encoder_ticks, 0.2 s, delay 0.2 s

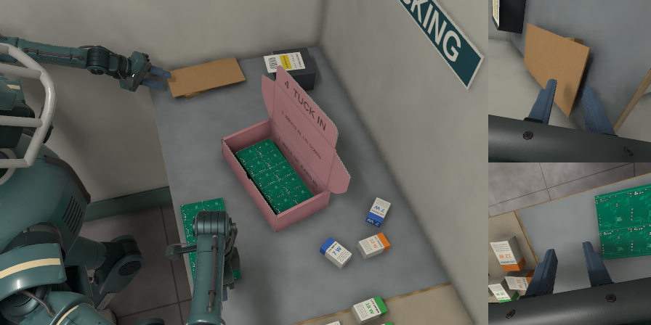R joints 101 57 -103 124 91 -92 76, 363 -243 826, -4 -15 -99, 16 98 -15, 35. L joints 107 104 -127 118 50 -23 123, 444 457 798, 80 -6 -59, -59 4 -81, 35. Torso joints 262. Base. Camera 257 -652 1821, 23 56 -80, 92 -39 -1
3195,2694,871,3462,3083,1005,2915,35,3264,3230,606,3387,2614,1783,3444,35,262,0,0,2048

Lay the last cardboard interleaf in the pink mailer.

3195,2693,872,3461,3084,1005,2915,35,3201,3129,617,3311,2530,1840,3575,35,261,0,0,2048
